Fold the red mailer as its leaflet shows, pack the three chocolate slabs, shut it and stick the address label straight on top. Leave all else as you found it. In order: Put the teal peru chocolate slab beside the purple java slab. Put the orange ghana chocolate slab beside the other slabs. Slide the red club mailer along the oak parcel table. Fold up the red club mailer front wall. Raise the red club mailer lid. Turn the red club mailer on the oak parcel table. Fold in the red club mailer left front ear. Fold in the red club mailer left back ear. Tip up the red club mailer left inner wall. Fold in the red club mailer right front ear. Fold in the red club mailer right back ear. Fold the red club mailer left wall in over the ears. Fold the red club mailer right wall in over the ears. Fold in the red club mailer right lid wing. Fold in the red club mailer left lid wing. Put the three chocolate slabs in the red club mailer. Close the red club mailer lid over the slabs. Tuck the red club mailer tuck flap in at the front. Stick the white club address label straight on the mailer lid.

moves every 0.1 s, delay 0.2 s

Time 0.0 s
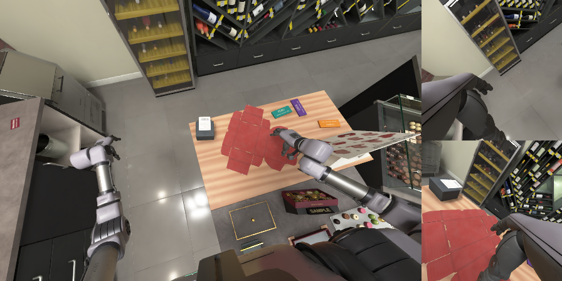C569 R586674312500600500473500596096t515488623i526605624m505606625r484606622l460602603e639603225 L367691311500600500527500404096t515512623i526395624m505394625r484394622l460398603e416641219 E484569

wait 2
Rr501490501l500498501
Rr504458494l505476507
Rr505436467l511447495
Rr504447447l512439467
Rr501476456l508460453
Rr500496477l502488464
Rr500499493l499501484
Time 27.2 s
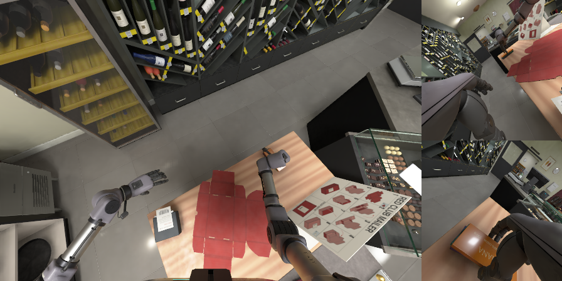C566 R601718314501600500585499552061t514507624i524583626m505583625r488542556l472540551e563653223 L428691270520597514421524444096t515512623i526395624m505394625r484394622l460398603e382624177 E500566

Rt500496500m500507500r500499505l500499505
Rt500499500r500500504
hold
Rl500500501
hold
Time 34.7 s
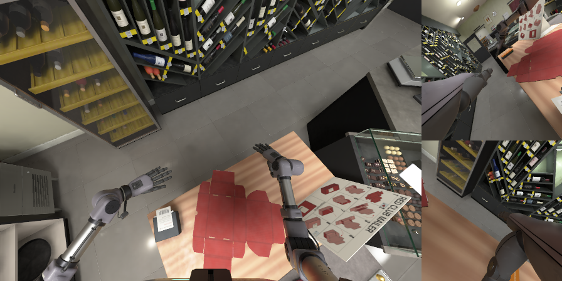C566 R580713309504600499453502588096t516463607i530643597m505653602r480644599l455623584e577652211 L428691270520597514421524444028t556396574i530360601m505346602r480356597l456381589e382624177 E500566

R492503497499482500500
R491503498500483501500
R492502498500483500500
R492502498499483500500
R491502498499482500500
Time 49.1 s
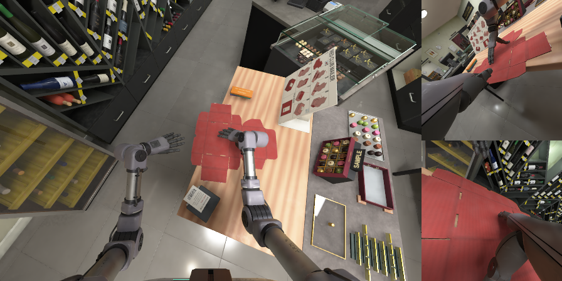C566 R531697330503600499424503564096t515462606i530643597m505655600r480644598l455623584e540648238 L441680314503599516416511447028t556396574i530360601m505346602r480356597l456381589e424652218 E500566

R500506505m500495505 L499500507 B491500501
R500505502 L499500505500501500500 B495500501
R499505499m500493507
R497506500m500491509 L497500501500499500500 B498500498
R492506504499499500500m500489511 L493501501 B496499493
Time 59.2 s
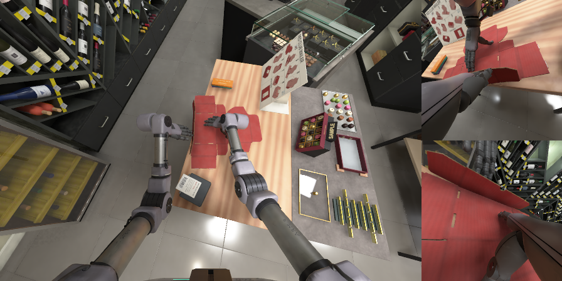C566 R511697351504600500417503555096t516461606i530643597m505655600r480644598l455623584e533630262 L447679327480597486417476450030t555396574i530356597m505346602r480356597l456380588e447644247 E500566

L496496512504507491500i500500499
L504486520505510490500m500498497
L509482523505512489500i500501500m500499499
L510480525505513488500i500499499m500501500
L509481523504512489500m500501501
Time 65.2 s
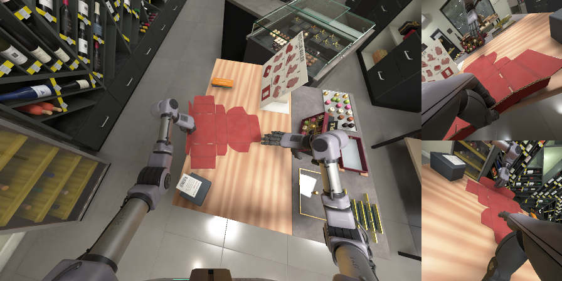C566 R586667309506600497413507549096t516463607i530643597m505654602r480644598l456622585e605637223 L467683343500600500400500499000t515462624i521450626m505449624r489450622l472452609e450628267 E500566

Lt504475489
Lm500504499
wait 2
Rt502501501
Rt519513508
Rt552547509
Rt564585492
Rt539611468
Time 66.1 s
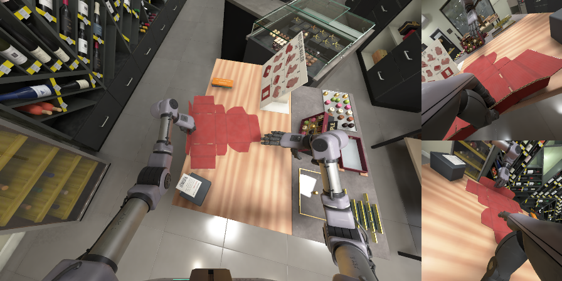C566 R586667309506600497413507549096t520465609i530643597m505654602r480644598l456622585e604637223 L467683343500600500400500499000t515462624i521450626m505449625r489450622l472452609e450628267 E500566

Rt497598459
hold
Rt478525489
Rt491507497
R501505499t492505499 L500498500
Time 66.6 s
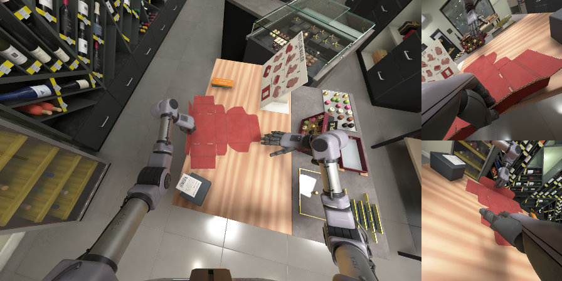C566 R586667309506600497413507549039t571594578i530643597m505654602r480644598l456622585e604637223 L467683343500600500400500499000t515462624i521450626m505449625r489450622l472452609e450628267 E500566

R503521497500501501500t493504499 L500491501497500500500
R504536494501503502500 L499483503495500500500
R505541493502503503500 L498480504494499500500
R505541493502503503500 L499480503494499500500
R505542493502503502500t501500500 L500480502494500500500
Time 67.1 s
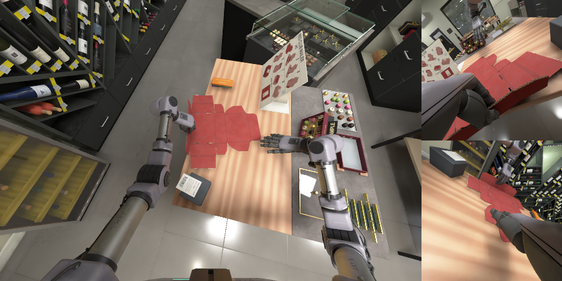C566 R587676308504600497414505551029t557604575i530643597m505654602r480644598l456622585e603638220 L467680344500600496400500499000t515462624i521449626m505449625r489450622l472452609e449625270 E500566

R504537494502503502500 L499480503494500500500
R503521497 L498480503494499500500
R501505499t499500500 L499481503494499500500
Rt498501500 L500481503494500500500m500502499r500504498
L499481502494500500500
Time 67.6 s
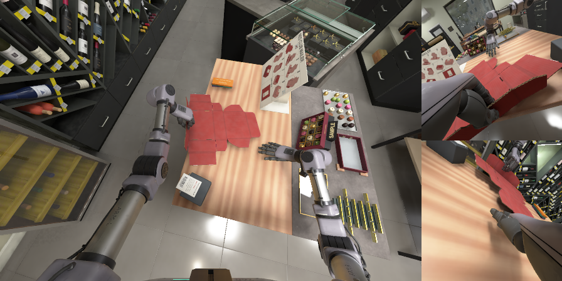C566 R589694305500600500417500555030t557603574i530643597m505654602r480644598l456622585e600641214 L466669344500599485400500498000t515462624i521449626m505449625r489450621l472452609e449618275 E500566

Rt500501500 L499480502494500500500
Rt499500500 L499483502495500500500
Rt501500500 L500490502497499500500
Rt499500500
Rt501500500 L500500499
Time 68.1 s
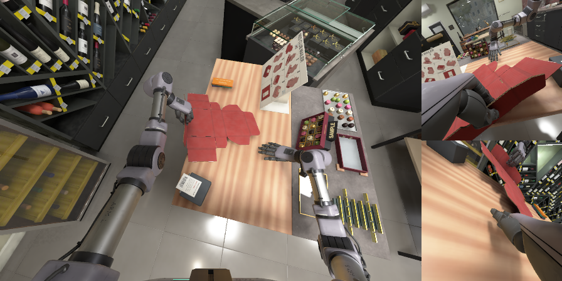C566 R589694305500600500417500555029t557604574i530643597m505654602r480644598l456622585e600641214 L466659345500597475400500498000t515462624i521449626m505449625r489451621l472452609e448609281 E500566

Rt499500500
hold
hold
hold
L501500501
L501500502
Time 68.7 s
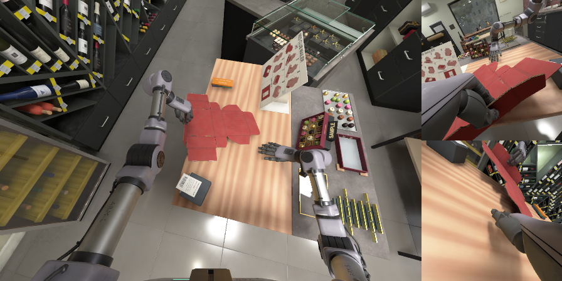C566 R589694305500600500417500555029t555604574i530643597m505654602r480644598l456622585e600641214 L466658345500597474400500497000t515462624i521449626m505449625r489451621l472452609e448609281 E500566

hold
hold
hold
L501500499
R502500498 L502500498 B502502500
R504500495 L504500495 B505504500
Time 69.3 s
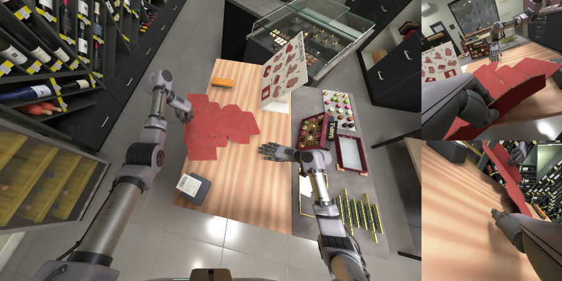C566 R589694305500600500417500555029t555604574i530643597m505654602r480644598l456622585e600641214 L466658346500597474400500497000t515462624i521449626m505449625r489451621l472452609e448607282 E500566

R505500493 L505499493 B507506500
R507500492 L507499491 B509507500
R508500490 L507500490 B510508500
R508500491 L507501491 B510508500
R506500492 L506500492 B508507500
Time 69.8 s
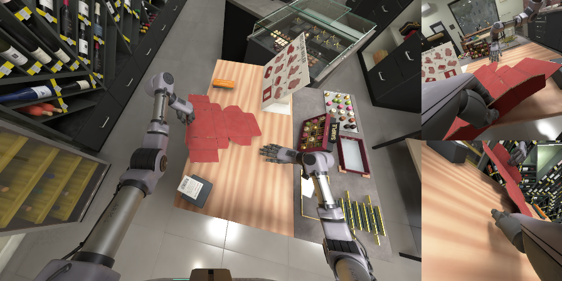C566 R591694302500600500417500555029t555604574i530643597m505654602r480644598l456622585e604639211 L469658343500597474400500497000t515461624i521449626m505449625r489451621l472452609e450613278 E500566

R504500494 L505500494 B506505500
R503501496 L503500496
hold
hold
hold
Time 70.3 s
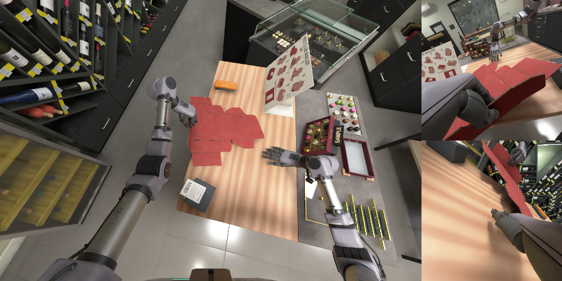C566 R594694298500600500417500555029t555604574i530643597m505654602r480644598l456622585e608636207 L471658339500597474400500497000t515461624i521449626m505449625r489451621l472452609e452618275 E500566

hold
L500500500
R500501500 L500501500
Re495496501 Le500493500
Re492492502 Lt504476490i499518492m500501500e500487499
Re490490503 Le500484499
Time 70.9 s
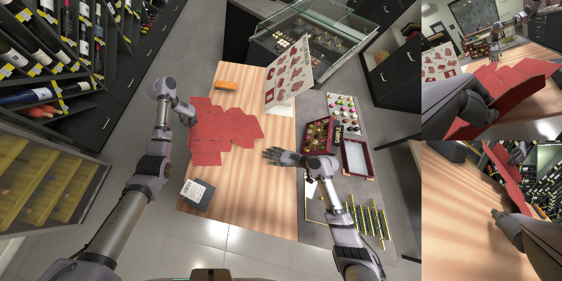C566 R594695298500600500417500555029t555604574i530643597m505654602r480644598l456622585e608637208 L471658339500597474400500497000t515461624i521449626m505449625r489451621l472452609e452618275 E500566

Re490491503 Le500485499
R500500499e492491503 L500500500e500486500
Re494493502 Le500489500
L500499500
hold
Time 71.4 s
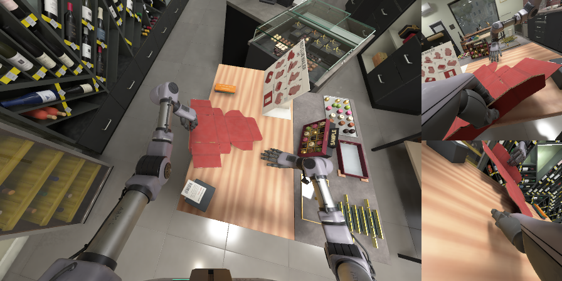C566 R594702298500600500417500555029t555604574i530643597m505654602r480644598l456622585e603640209 L471666339500597474400500497000t516461624i521449626m505448625r489451621l472452609e451618275 E500566

hold
hold
hold
R502500498 L502500498 B502501500
R504500495 L504500495 B504503500
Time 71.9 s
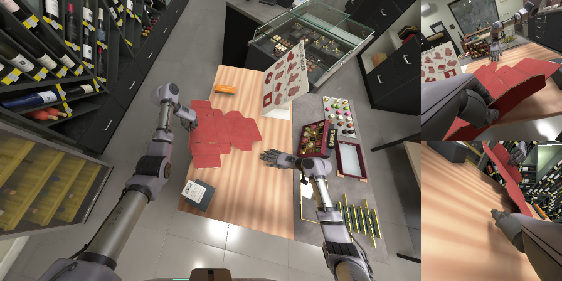C566 R594704298500600500417500555029t555604574i530643597m505654602r480644598l456622585e603640209 L471667339500597474400500497000t516461624i521449626m505448625r489451621l472452609e451619275 E500566

R505500493 L506500493 B507505500
R506500491 L506500491 B509507500
R507500491 L507499490 B510508500
R507499491 L508499490 B510508500
R507500491 L507500491 B509507500
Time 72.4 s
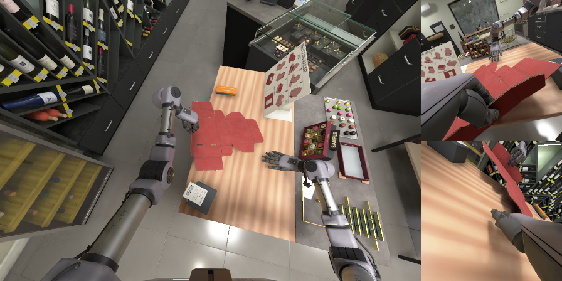C566 R597704295500600500417500555029t555604574i530643597m505654602r480644598l456622585e606638206 L474667336500597474400500497000t516461624i521449626m505448625r489451621l472452609e454622271 E500566

R506500493 L505500493t503477490m500502499 B507505500
R504500495 L503500496 B504503500
L502500498
hold
hold
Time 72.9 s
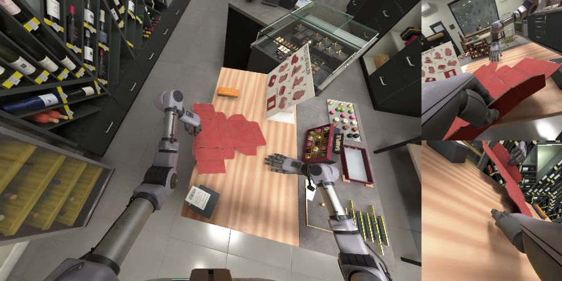C566 R600704291500600500417500555029t555604574i530643597m505654602r480644598l456622585e610635203 L477667332500597474400500497000t516461624i521449626m505449625r489451621l472452609e456626268 E500566

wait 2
R500501500 L500501500
Re496498502 Le500495500
Re493494503 Le499489499
Re490492504 Le499485499
Re490491505 Le499484500
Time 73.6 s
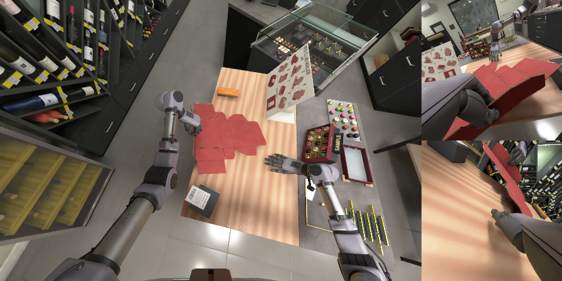C566 R600705291500600500417500555029t555604574i530643597m505654602r480644598l456622585e609635203 L477668332500597474400500497000t516461624i521449626m505449625r489451621l472452609e456626268 E500566

Re491491505 L500500500e499485500
R500499500e492492504 L500499500e499486500
Re495494503 Le500490500
hold
hold
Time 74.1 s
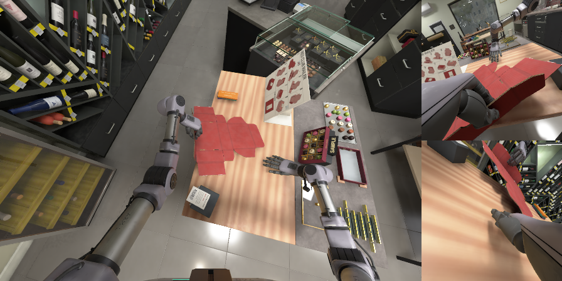C566 R600713291500600500417500555029t555604574i530643597m505654602r480644598l456622585e604639206 L477676332501597474400500497000t516461624i521449626m505449625r489451621l472452609e455627268 E500566

hold
hold
hold
R494502509501500501500 L500496501495503500500
R489504519502500503500 L500492502491505500500
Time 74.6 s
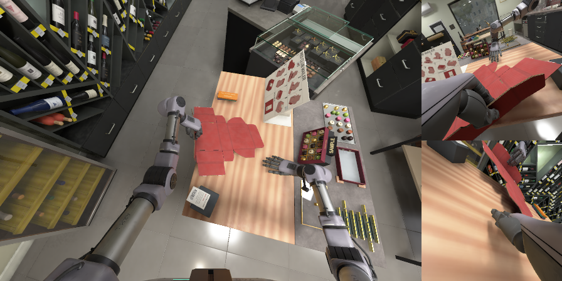C566 R600714291500600500417500555029t555604574i530643597m505654602r480644598l456622585e604639206 L477677332500597474400500497000t516461624i521449626m505449625r489451621l472452609e455627268 E500566

R486504524502500504500 L499492503493503500500
R486505522502500503500
R486506519502500503500 L500500498
R486506521503500503500 Lt502477490i498519491r500502499
R486505523503500503500
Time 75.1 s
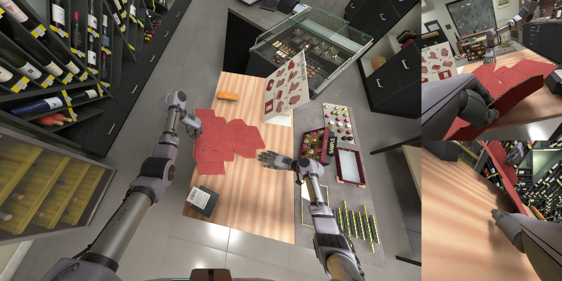C566 R593716301495600503417494555029t555604574i530643597m505654602r480644598l456622585e598643214 L477675332499594466400500501000t516461624i521449626m505449625r489451621l472452609e455620273 E500566

R487504520502500503500
R492503512
R498501504
hold
hold
